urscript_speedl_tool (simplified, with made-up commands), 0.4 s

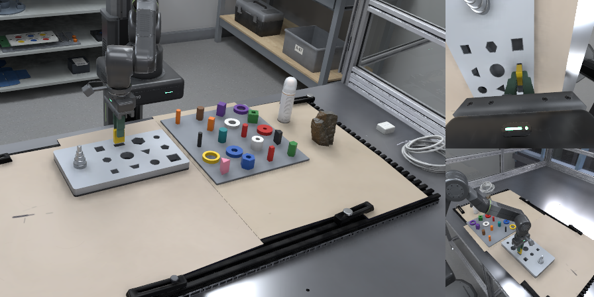R -216 825 1330, 0 100 0, -51 0 86, 11. Base. Camera 1732, 6 54 84, 99 -10 0

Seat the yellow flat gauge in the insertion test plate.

speedl(in_tool([-0.002, 0.001, 0.009, 0.00, 0.00, 0.00]), a=5)
rq_move(255)
set_base([0.000, 0.000, 0.000])
